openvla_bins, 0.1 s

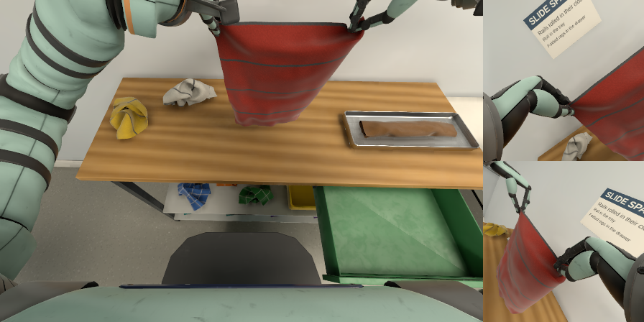R 192 -225 315, -38 25 89, -51 -86 3, 0, tips 11 40 101, 19 40 103, 3 45 105. L -44 -234 320, 22 5 97, -2 100 -5, 0, tips 13 -31 106, 18 -42 106, 4 -37 105. Base. Head 0 55. Camera 1356, 0 -47 -88

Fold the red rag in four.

128 128 128 128 128 128 0 128 128 128 128 128 128 128 128 128 128 128 128 128 128 128 0 128 128 128 128 128 128 128 128 128 128 128 128 128 128
